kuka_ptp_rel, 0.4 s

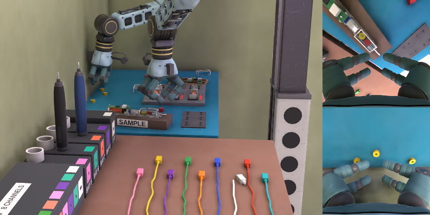R joints 42 0 -51 49 26 -73 -51, 546 -45 30, 16 0 -99, 1 100 0, 23, tips 19 -20 109, 19 19 109, -19 20 109, -19 -19 109. L joints 70 74 -117 126 -126 58 -76, 292 279 74, 0 0 -100, -77 -64 0, 22, tips 19 19 109, 19 -19 109, -19 -19 109, -19 19 109. Torso joints 875. Base. Camera 160 1763 526, 9 -95 -30, -100 -9 0

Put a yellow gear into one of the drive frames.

R: PTP_REL {A1 0.35, A2 -2.44, A3 -0.25, A4 -6.96, A5 -0.29, A6 4.83, A7 -1.19}
R: GRIP(23.2)
L: GRIP(22.2)
